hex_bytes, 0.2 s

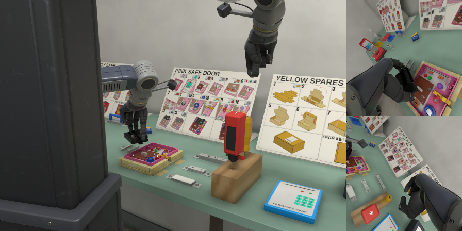R 209 123 811, 0 100 0, 9 0 100, 5, tips 17 33 106, 18 61 108, 6 43 74, -10 40 66, -22 39 59. L -121 329 978, -1 100 0, 45 0 -89, 76, tips 15 -3 124, 24 -94 125, 6 -94 125, -10 -43 55, -22 -41 51. Base. Camera 428, 0 27 96, 100 1 0

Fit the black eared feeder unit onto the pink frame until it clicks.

800800800800800800F458008008008008008008008008008008008008008008008EE82482080381C67B5D2800800800800800800800800800800800800800800800800800800
